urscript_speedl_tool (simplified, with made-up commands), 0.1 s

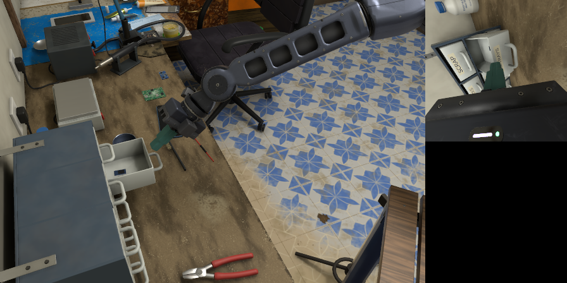R -135 667 651, -71 65 -28, 61 76 23, 0. Camera 826, 1 71 70, 100 -1 0

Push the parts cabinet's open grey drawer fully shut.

speedl(in_tool([0.003, 0.006, 0.060, 0.15, 0.00, 0.02]), a=5)
rq_move(255)
